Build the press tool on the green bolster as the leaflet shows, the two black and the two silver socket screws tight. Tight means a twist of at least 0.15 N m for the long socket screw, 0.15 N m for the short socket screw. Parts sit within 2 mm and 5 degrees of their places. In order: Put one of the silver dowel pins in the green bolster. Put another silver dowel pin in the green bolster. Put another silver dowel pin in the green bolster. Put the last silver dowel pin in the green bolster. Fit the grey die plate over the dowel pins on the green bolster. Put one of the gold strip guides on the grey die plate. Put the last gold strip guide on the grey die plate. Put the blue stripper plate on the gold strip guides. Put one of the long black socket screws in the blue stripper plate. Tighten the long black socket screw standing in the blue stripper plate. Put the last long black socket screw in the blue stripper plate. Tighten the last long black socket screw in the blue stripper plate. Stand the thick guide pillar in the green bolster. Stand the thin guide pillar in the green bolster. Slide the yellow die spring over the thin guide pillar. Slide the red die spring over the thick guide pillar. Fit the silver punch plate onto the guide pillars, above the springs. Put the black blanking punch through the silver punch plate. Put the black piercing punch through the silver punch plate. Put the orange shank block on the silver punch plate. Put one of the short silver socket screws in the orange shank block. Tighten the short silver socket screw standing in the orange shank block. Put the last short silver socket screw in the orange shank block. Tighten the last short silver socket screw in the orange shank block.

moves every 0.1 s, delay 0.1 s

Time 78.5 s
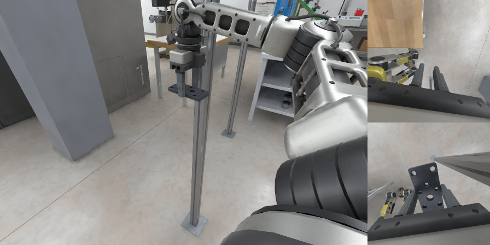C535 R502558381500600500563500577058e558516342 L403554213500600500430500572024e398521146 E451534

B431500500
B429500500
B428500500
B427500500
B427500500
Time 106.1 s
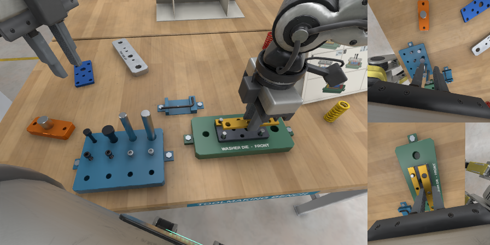C555 R534580308500600500509500400017e593499273 L449548316500600500542500591024e384515294 E520554

R500510500
hold
hold
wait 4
R500501500500501500500
R500502499
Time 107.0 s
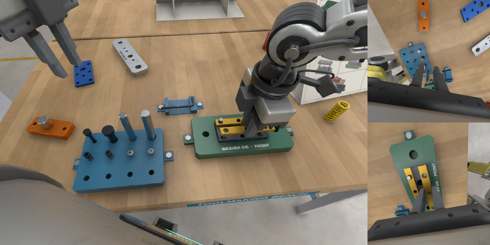C555 R534584308500600500509500400017e592501274 L449548316500600500542500591024e384515294 E520554

R500503499
R500504500
R499505500
R500505500
R500505500
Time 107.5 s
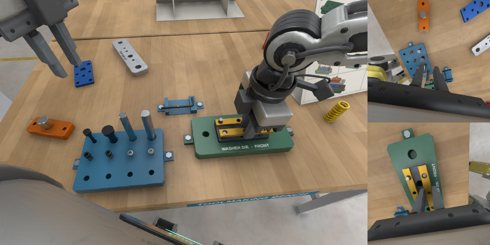C555 R534586308500600500509500400017e592502275 L449548316500600500542500591024e384515294 E520554

R500504500
R500504500
R500505500
R500505500
R500504500
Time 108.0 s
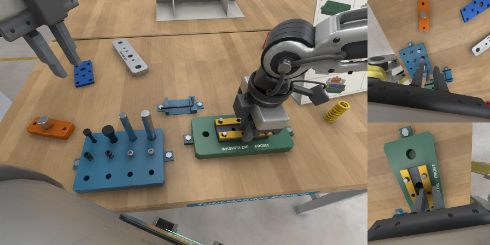C555 R534589308500600500509500400017e592504276 L449548316500600500542500591024e384515294 E520554

R500503500
hold
hold
R500501500500500501510
R500500500
R500500500500500500500
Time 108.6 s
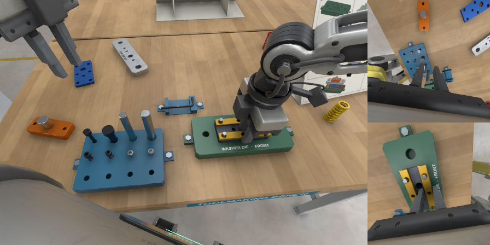C555 R534589308499600500508500400027e592504276 L449548316500600500542500591024e384515294 E520554

hold
hold
hold
R501486499 L493504512500503500513
R504472496 L485508526500506500534
R515467488 L477512538500510500500
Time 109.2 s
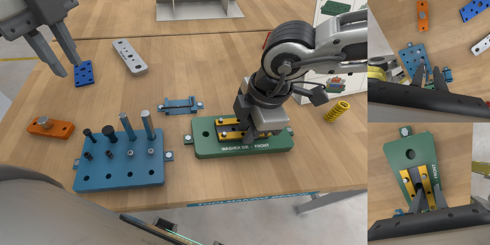C555 R534587308500600500508500400027e592503275 L447548318500600500543500590035e383515293 E520554

R527468479 L473514545500513500522
R535471472 L471516548500515500500
R539475469 L470516549501517501500
R541477468 L470516550501517501500
R541478468 L471516550501517500500
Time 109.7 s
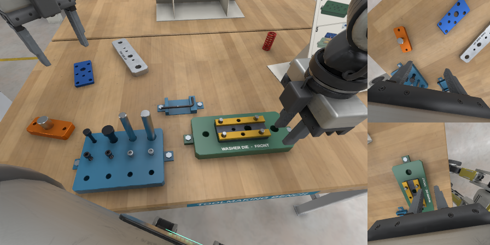C555 R551569294499600501508501400027e611496251 L432557345500600499566501575080e384518295 E520554

R541478468e526502444 L471518550501518500500e511494513
R541477468 L472521548501518500503e513493517
R541477467499501499500 L475529543502517500500
R541478468 L479539537502516501500
R540479469 L485546526501514501500
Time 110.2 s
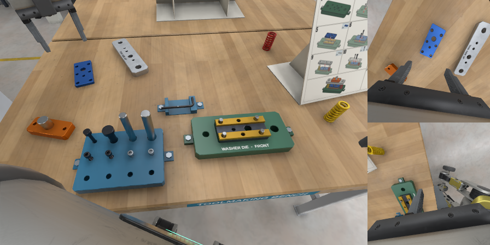C555 R573557277499600501508501400027e622503220 L417570369501600499587500550083e391517304 E520554

R538480470 L491548516501512500500
R530484476 L496539508501508500500
R521488483 L499527503501504500500
R512494491 L500515501
L501506500
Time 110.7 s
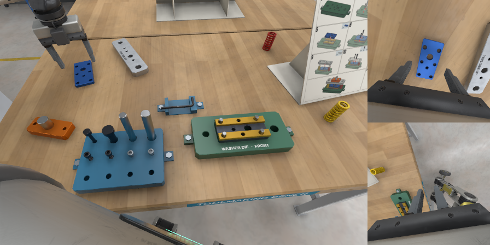C555 R588548265499600501508501400027e624513204 L413589376500600499593500536083e394521308 E520554

hold
hold
R500500500
L500500500
L500501500
L499507500
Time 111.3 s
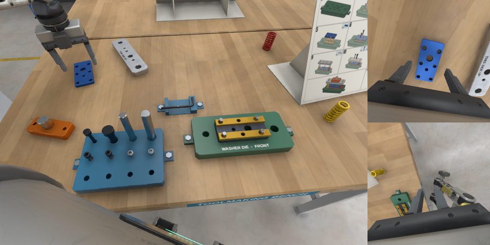C555 R589548264500600500508500400027e624513204 L414591376500600500593500536083e394522308 E520554

L498513500
L498514501500501500500
L499512501e502501501
L500509500e502500502
L500507500e501501501
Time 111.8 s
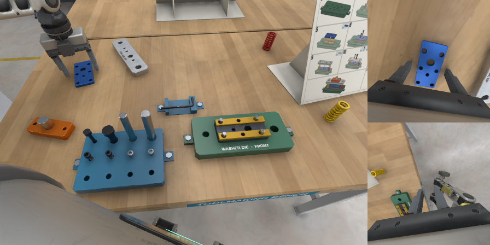C555 R589548264500600500508500400027e624513204 L413597376500600500594500535083e394523308 E520554

L500506500e501501501
hold
L500501500
hold
hold
L500500500500500500460
